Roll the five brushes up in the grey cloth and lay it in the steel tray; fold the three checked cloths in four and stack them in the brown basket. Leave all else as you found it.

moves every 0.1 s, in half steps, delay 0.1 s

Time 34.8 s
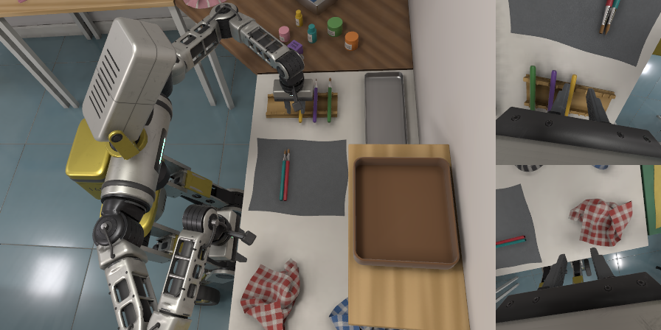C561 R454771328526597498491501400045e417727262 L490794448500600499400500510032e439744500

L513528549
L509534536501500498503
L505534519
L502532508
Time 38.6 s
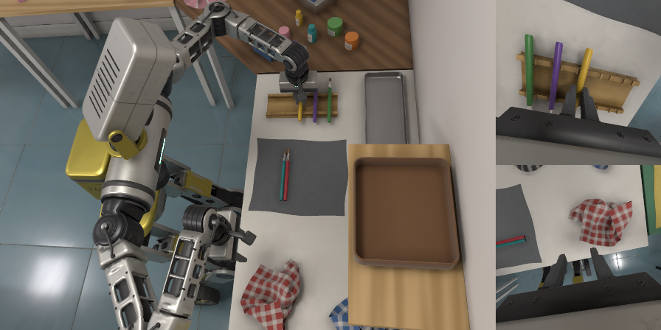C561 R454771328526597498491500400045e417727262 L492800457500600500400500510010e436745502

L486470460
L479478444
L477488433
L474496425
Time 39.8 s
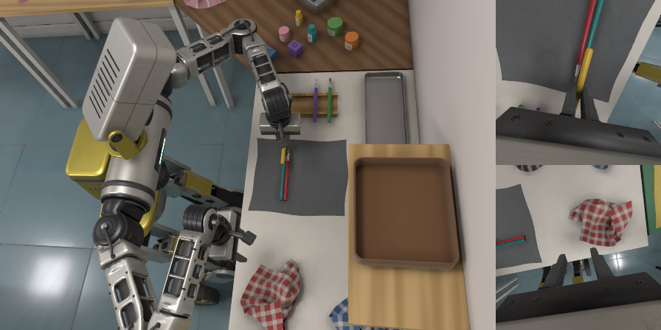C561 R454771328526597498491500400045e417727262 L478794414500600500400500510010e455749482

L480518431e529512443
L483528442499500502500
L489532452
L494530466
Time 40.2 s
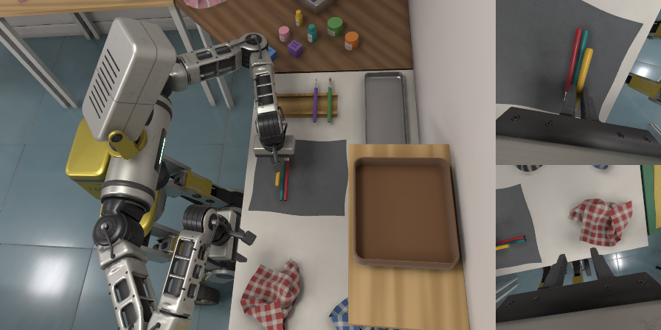C561 R454771328526597498491500400045e417727262 L473798399500600500400500510010e462751470

L497528477500500500500
L500520488
L500512496
L500506500
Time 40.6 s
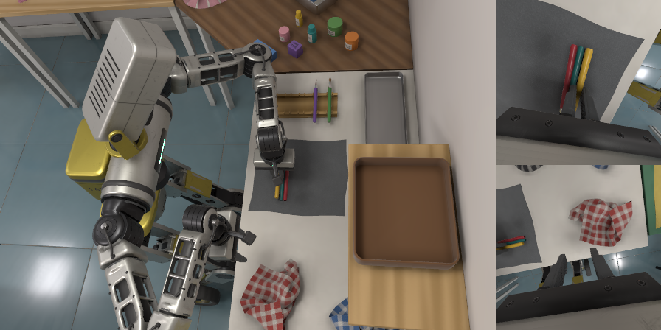C561 R454771328526597498491500400045e417727262 L473804394499600500400499510010e463755465

hold
hold
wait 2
L502502501
L502504501
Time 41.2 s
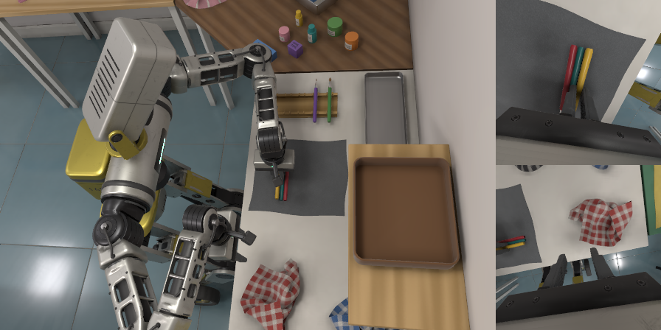C561 R454771328526597498491500400045e417727262 L473805394500600500400500510010e463755465

hold
hold
hold
L499500502500500500510
hold
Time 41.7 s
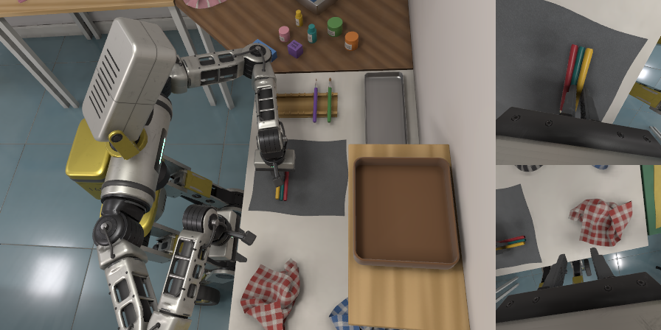C561 R454771328526597498491500400045e417727262 L473805394500600500400500510010e463755465

L500500500
hold
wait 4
L500492500
L502484504
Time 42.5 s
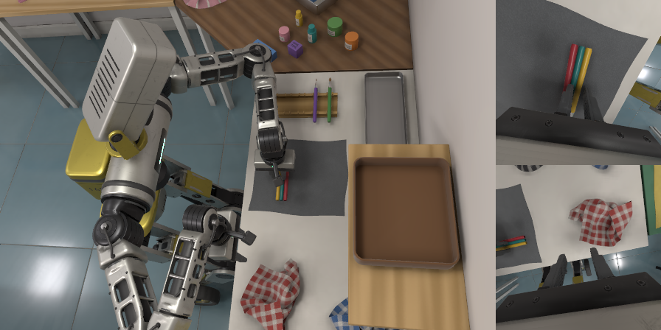C561 R454771328526597498491500400045e417727262 L473805394499600500400499510020e463755465

L506472513
L510466522
L516462537
L522464550501500498503
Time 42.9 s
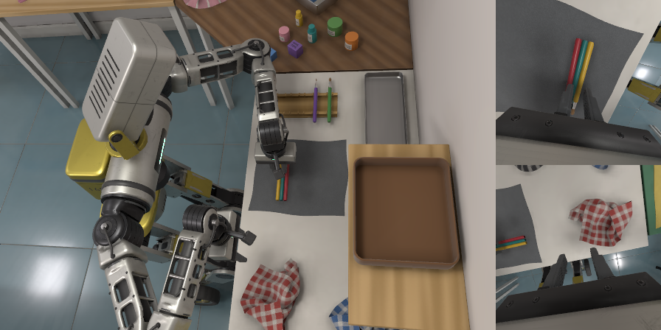C561 R454771328526597498491501400045e417727262 L475798399500600500400500510020e462752469

L531470562
L535482571
L538492578
L540496579500500500504
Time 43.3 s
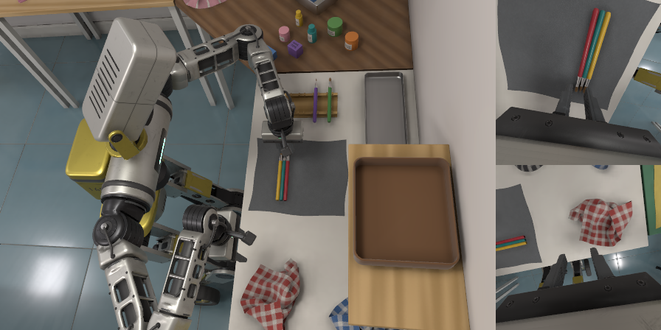C561 R454771328526597498491501400045e417727262 L481793412500600500400500510023e459749478

L541500580
L541500580
L539500580
L539500580500500500505
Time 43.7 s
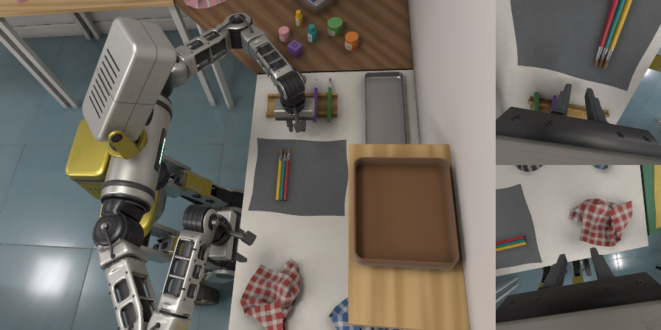C561 R454771328526597498491501400045e417727262 L491793432500600500400500510027e450746490

L541500580e474488529
L540502579e481486521
L535508571
L531516562
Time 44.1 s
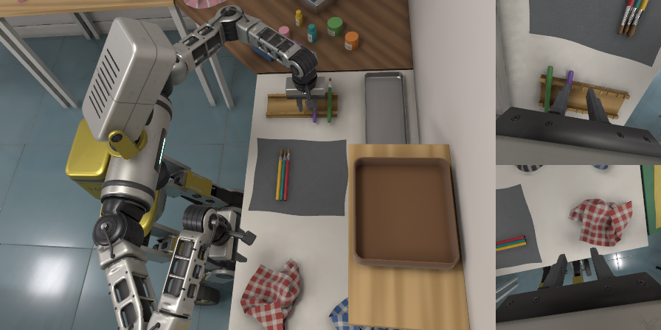C561 R454771328526597498491501400045e417727262 L499794447500600500400500510032e446744495

L525526549
L519534534
L509536519
L504532509
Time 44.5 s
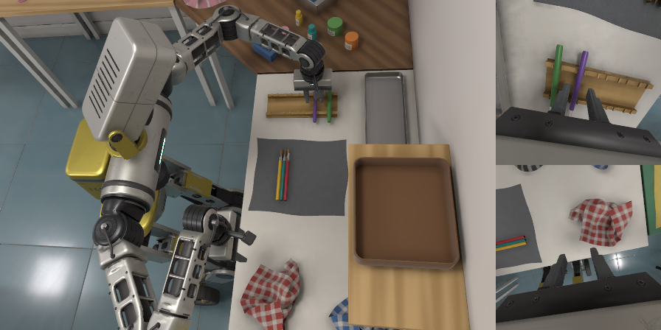C561 R454771328526597498491500400045e417727262 L503800456500600500400500510032e443745496

L501524503
L502514501
hold
hold
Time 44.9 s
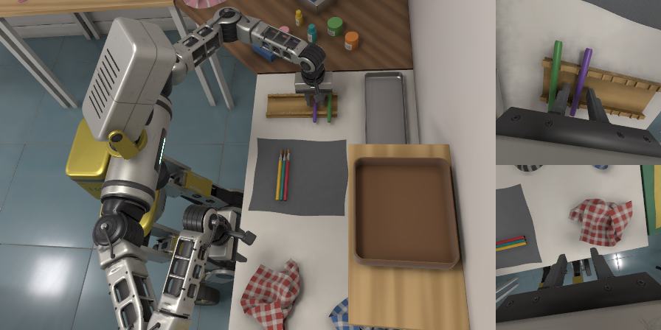C561 R454771328526597498491500400045e417727262 L504804457500600500400500510032e443747496

hold
L498500499500500500497
hold
L500500500
L500500500500500500497
hold
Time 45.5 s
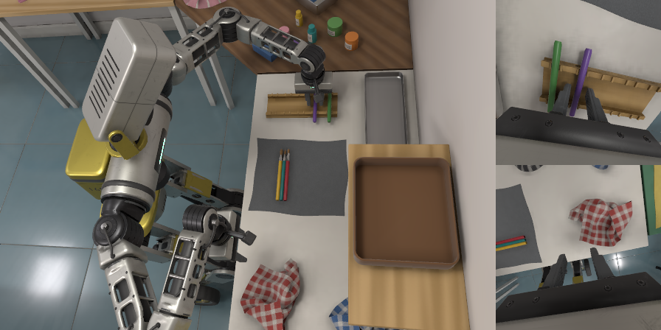C561 R454771328526597498491500400045e417727262 L504804457500600500400500510029e443747496

L500500500500500500497
hold
L500500500500500500497
hold
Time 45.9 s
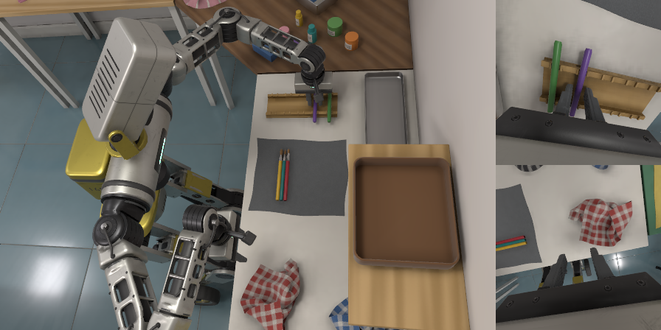C561 R454771328526597498491500400045e417727262 L504804457500600500400500510020e443747496

L500500500500500500497
hold
L500500500500500500497
hold
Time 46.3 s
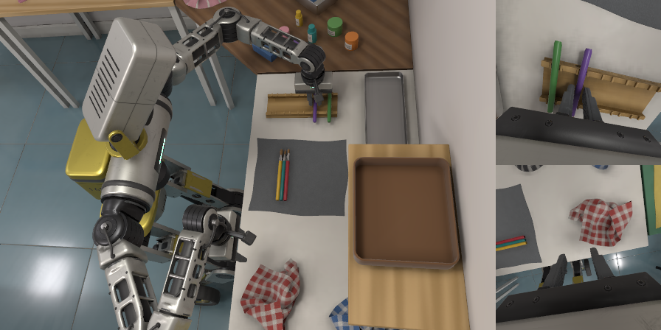C561 R454771328526597498491500400045e417727262 L504804457500600500400500510014e443747496

L500500500500500500497
hold
L500500500500500500497
hold
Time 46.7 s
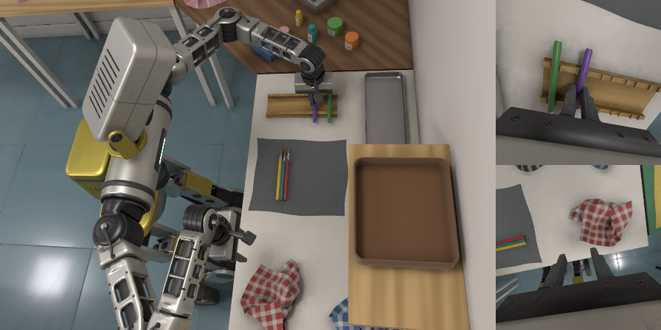C561 R454771328526597498491500400045e417727262 L504804457500600500400500510011e443747496

hold
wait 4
L500492500
L501484498
L500474493
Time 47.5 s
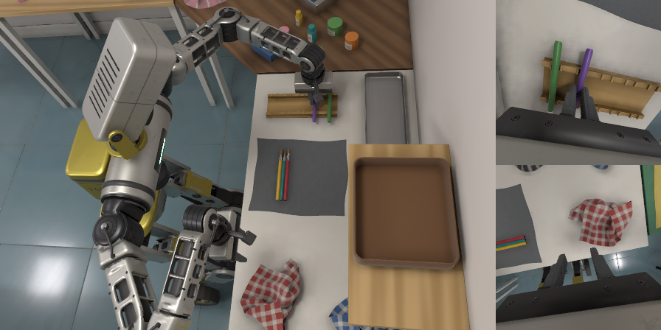C561 R454771328526597498491500400045e417727262 L504803457500600500400500510010e443747496

L495470485
L487468471
L480470458
L475478444
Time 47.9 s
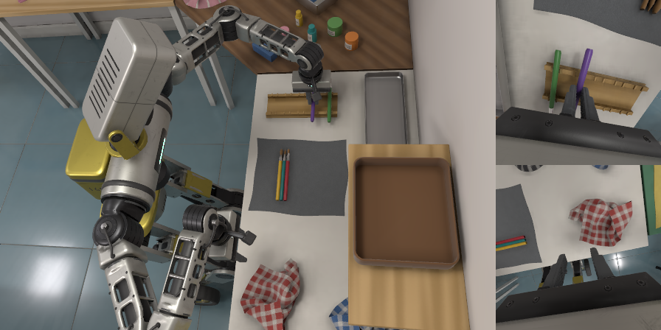C561 R454771328526597498491500400045e417727262 L502797452500600500400500510010e444745496

L469490433
L466496427e521500480
L464500423e527498474
L465500422e526508471
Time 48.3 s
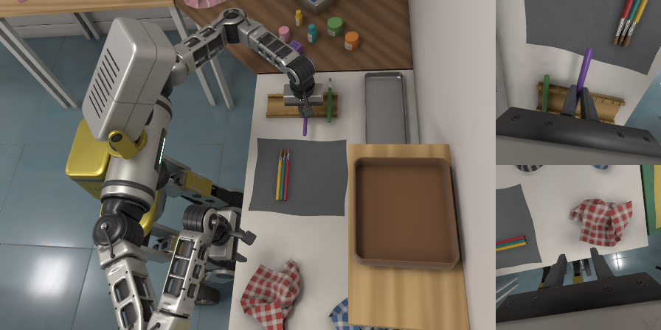C561 R454771328526597498491500400045e417727262 L494794435500600500400500510010e449745491

L464500423e528508468
L464500423e529510462
L464500423e531508458
L465502422
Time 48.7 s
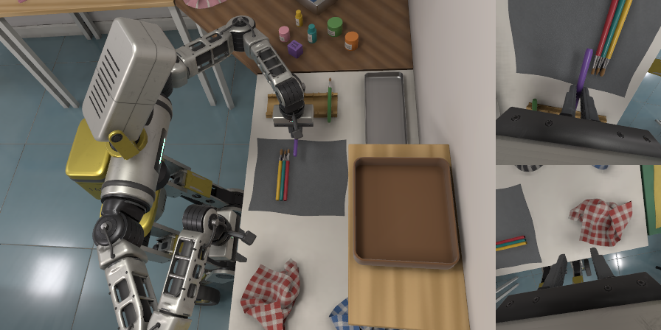C561 R454771328526597498491500400045e417727262 L487794420500600500400500510010e454747486

L466504423
L469510426
L473518431
L481526441
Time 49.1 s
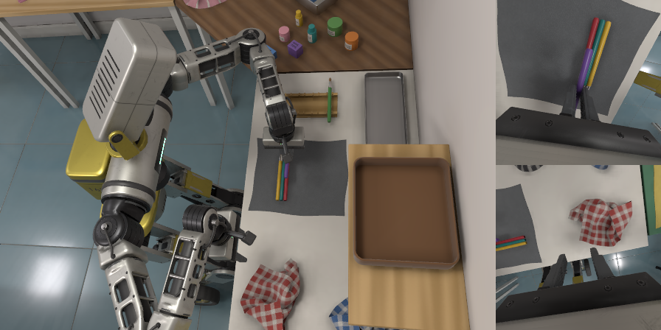C561 R454771328526597498491500400045e417728262 L480796404500600500400500510010e460749475

L487532451
L492532465
L494528478
L498520487
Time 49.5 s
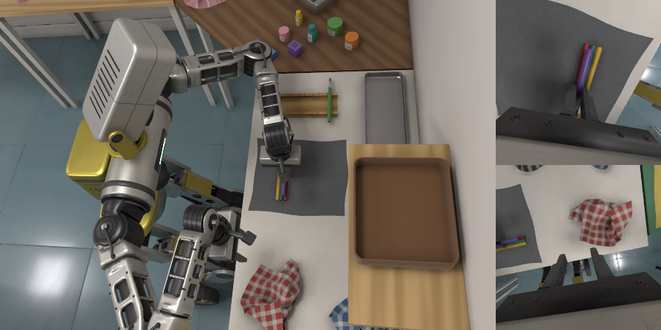C561 R454771328526597498491500400045e417728262 L477803394500600500400500510010e464754465

L500514496
hold
hold
hold
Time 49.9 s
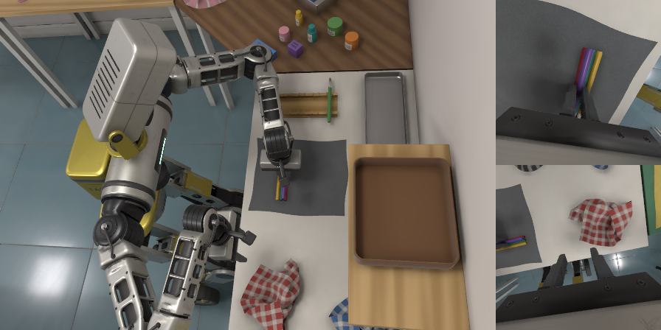C561 R454771328526597498491500400045e417728262 L477805393500600500400500510010e464755464

L500500500
hold
L500502500
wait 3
L499500502500500500509
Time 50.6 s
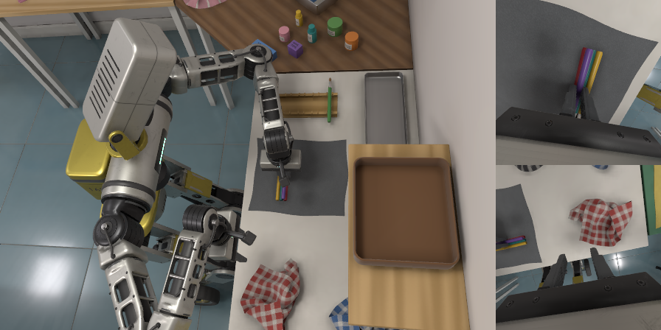C561 R454771328526597498491500400045e417728262 L477805393500600500400500510010e463755464

hold
L500500500
hold
hold
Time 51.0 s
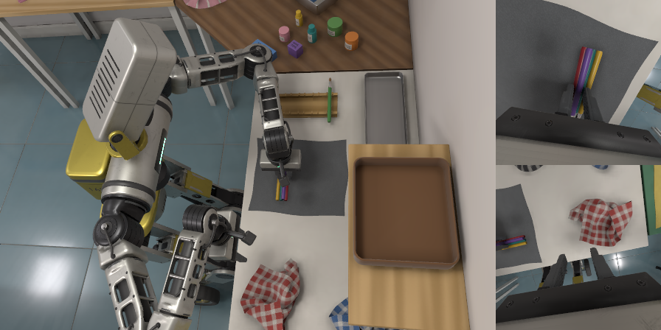C561 R454771328526597498491500400045e417728262 L477805394500600500400500510019e463755464

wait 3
L500492500
L501484503
L506474510
L511468520
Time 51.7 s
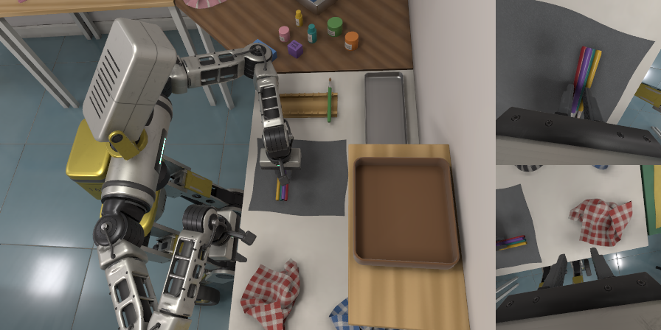C561 R454771328526597498491500400045e417728262 L477803394500600500400500510019e464754464

L519464532
L524464542502500501503
L532470553
L537480563
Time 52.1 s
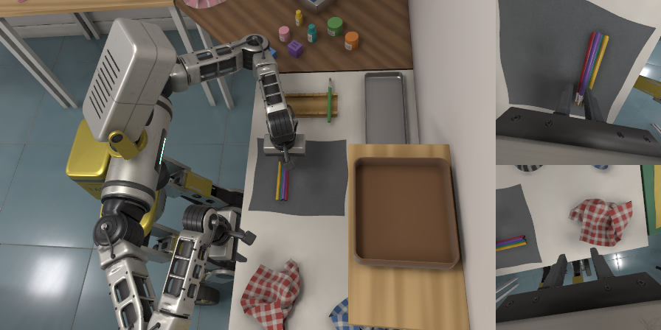C561 R454771328526597498491501400045e417728262 L483795403500600501400500510022e462749472

L541490568
L543498569500500500503
L544500572
L544500572500500500503
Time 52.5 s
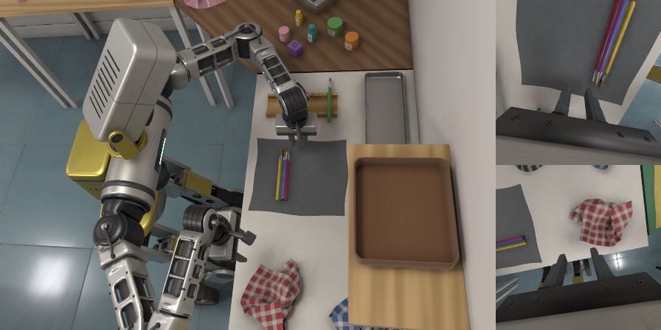C561 R454771328526597498491501400045e417728262 L492793419500600500400500510025e457747481

L544500572e479488532
L544500572e482486527
L545500570e484486523
L543500569500500500504e487492518
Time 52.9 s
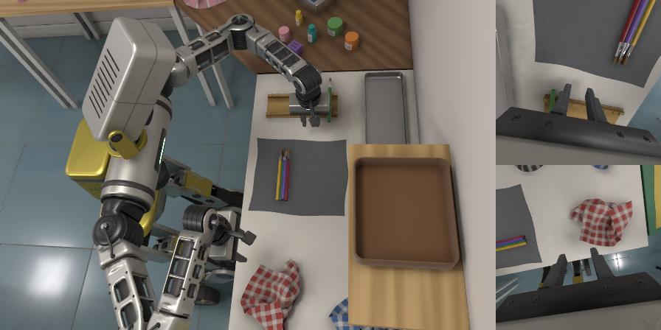C561 R454771328526597498491501400045e417727262 L502793434499600500400499510028e453745487

L542500571
L543502569
L540510563
L532518553
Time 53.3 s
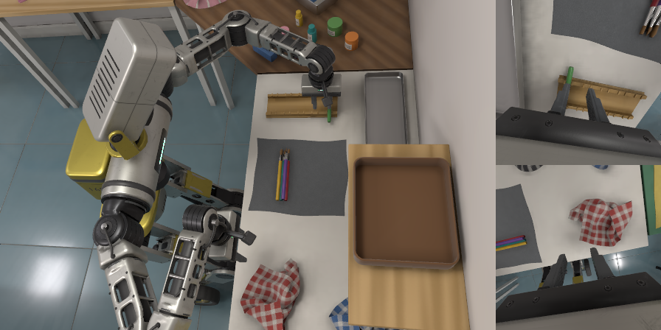C561 R454771328526597498491500400045e417728262 L510794448499600500400499510032e451744489

L523528539
L518532529501500498503
L510534515
L503532506
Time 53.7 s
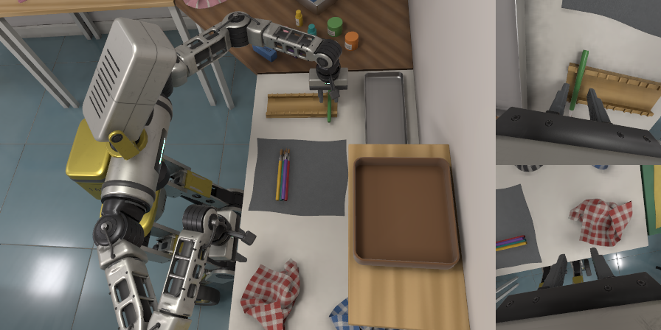C561 R454771328526597498491500400045e417728262 L515801456500600500400500510035e451746489

L502522501
L500514500
hold
hold
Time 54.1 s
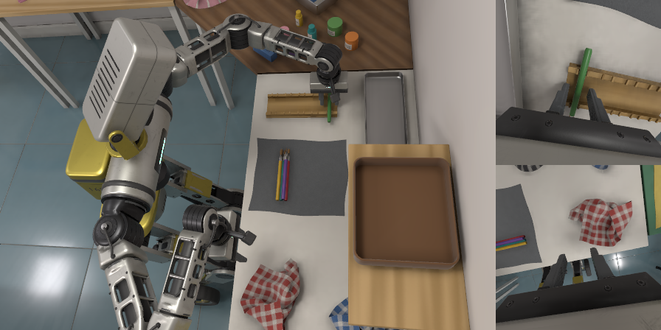C561 R454771328526597498491500400045e417728262 L515804456500600500400500510035e451748489

hold
L500500500500500500497
hold
L500500500500500500497
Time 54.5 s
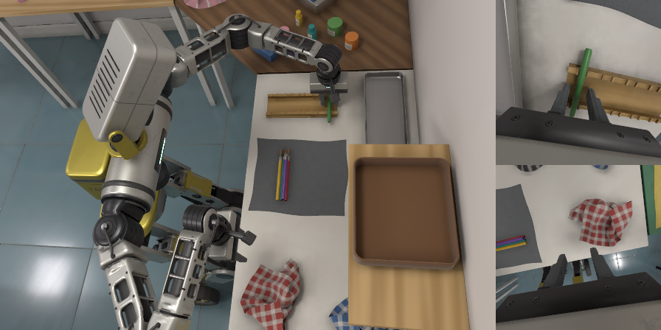C561 R454771328526597498491500400045e417728262 L515804456500600500400500510032e451748489

hold
L500500500500500500497
hold
L500500500500500500497
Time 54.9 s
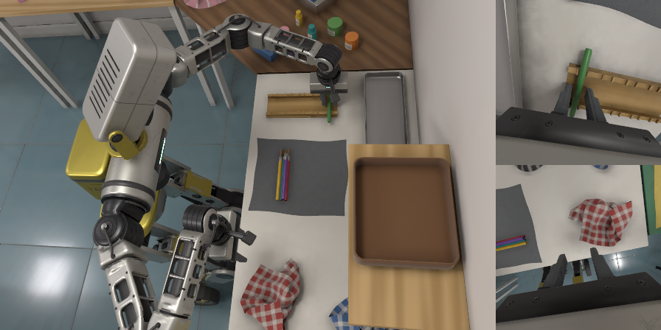C561 R454771328526597498491500400045e417728262 L515804456500600500400500510026e451748489

hold
L500500500500500500497
hold
L500500500500500500497
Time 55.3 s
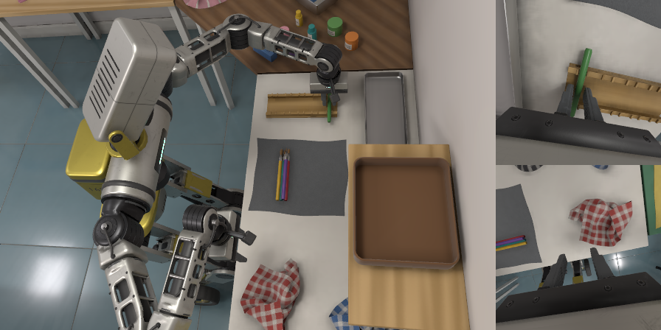C561 R454771328526597498491500400045e417728262 L515804456500600500400500510020e451748489

hold
L500500500500500500497
hold
L500500500500500500497
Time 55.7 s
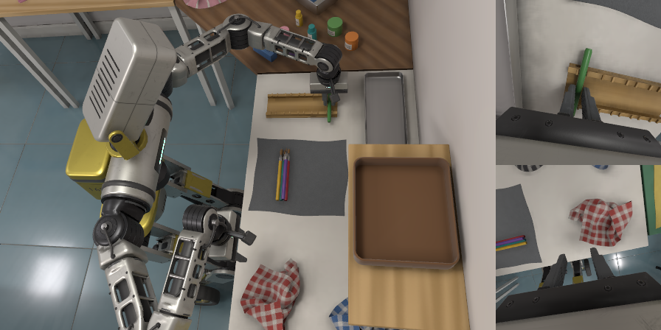C561 R454771328526597498491500400045e417728262 L515804456500600500400500510014e451748489

hold
L500500500500500500497
hold
hold
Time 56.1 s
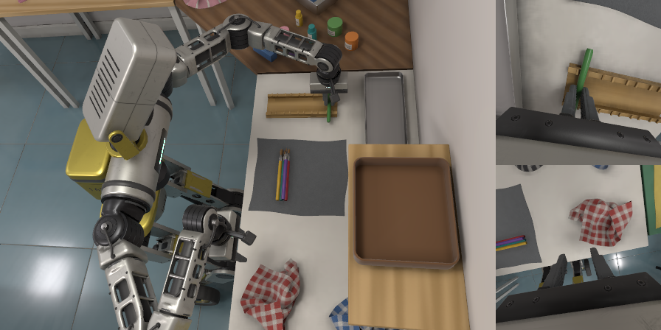C561 R454771328526597498491500400045e417728262 L515804456500600500400500510010e451748489

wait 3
L500492500
L500482500
L497474494
L491470488499500497500
L484468477499500495500
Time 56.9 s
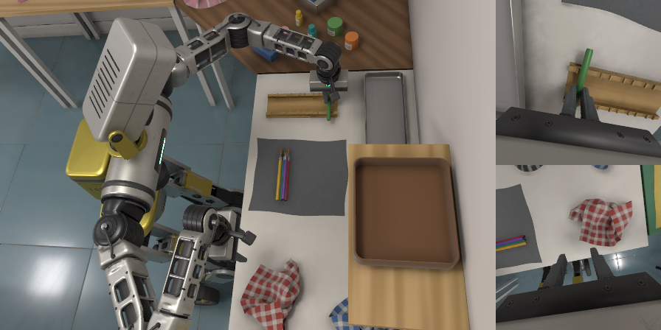C561 R454771328526597498491500400045e417728262 L515801455500600500400500510010e451747489

L478468466500498493500
L469478454499500490500
L461488445498500487500e487494514
L455496439498500487500
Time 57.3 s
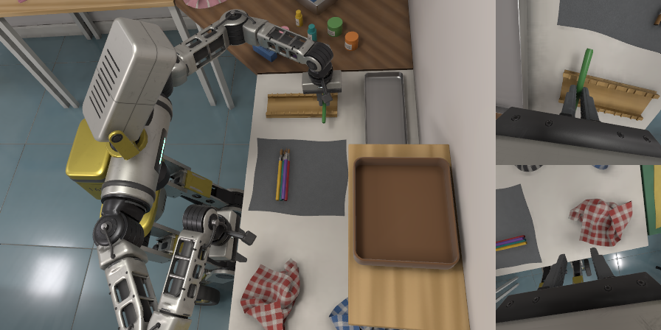C561 R454771328526597498491501400045e417728262 L510795448506600500401506510010e449745492

L452498435499500486500
L451502432499500486500
L453502433496500486500
L452502435496500486500
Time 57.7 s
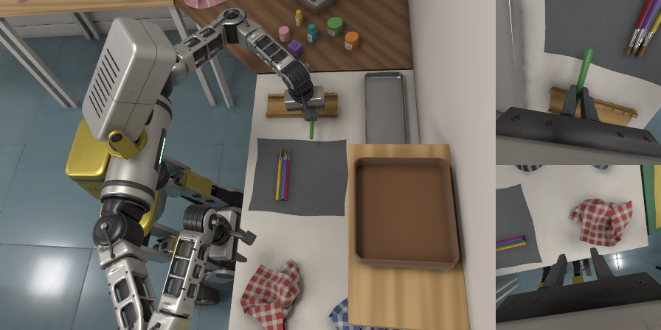C561 R454771328526597498491500400045e417727262 L498794432519598499402519509010e448746492

L452500435499500486500
L453500433499500486500
L453500433496500486500
L452500435496500486500
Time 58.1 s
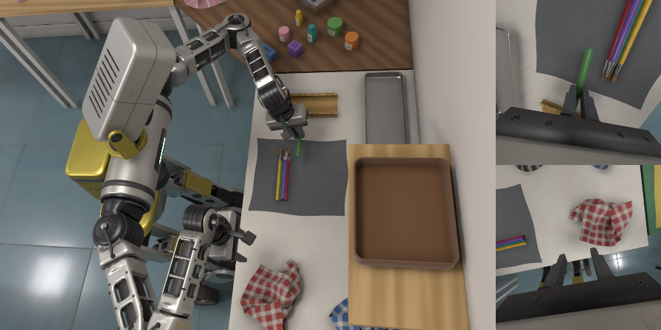C561 R454771328526597498491500400045e417727262 L488794418530595497405530509010e452750487

L453502433499500486500
L459508435500500488500e535514444
L466514436499500490500
L475520444
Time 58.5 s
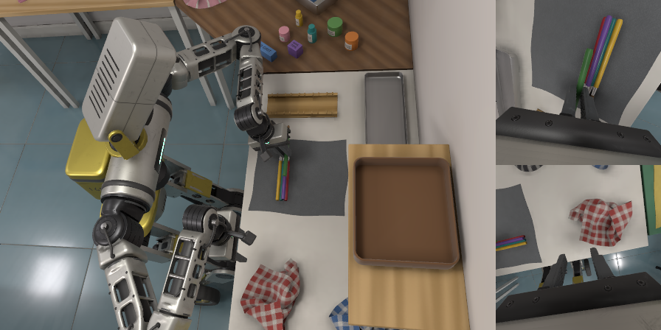C561 R454771328526597498491500400045e417727262 L479795405538592497408538508010e457752479

L481528454500502496500
L489530468
L496526479498500499500
L500518488
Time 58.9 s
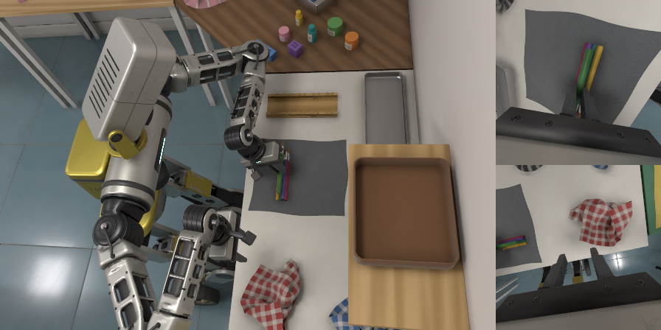C561 R454771328526597498491500400045e417727262 L475801395542591496410542509010e461758468

L499512495
hold
hold
hold
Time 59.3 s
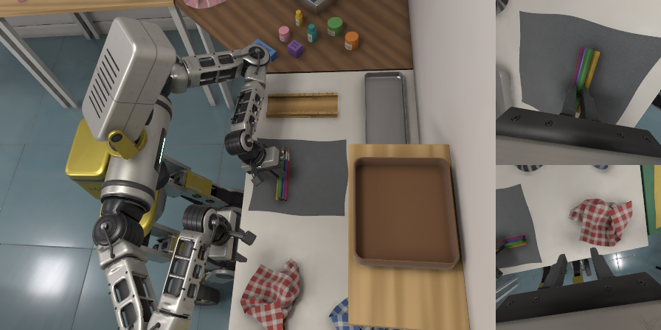C561 R454771328526597498491500400045e417727262 L475803394542591496410542508010e461759467

L500502500
L499502502
L499504502
L499504502
hold
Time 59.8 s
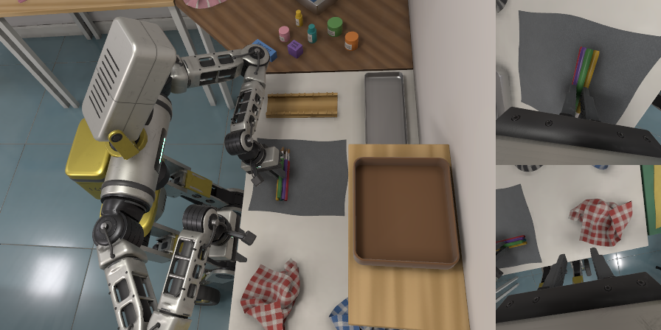C561 R454771328526597498491500400045e417727262 L475804394542591495410542508010e461759468

hold
hold
L500500500500500500509
hold
hold
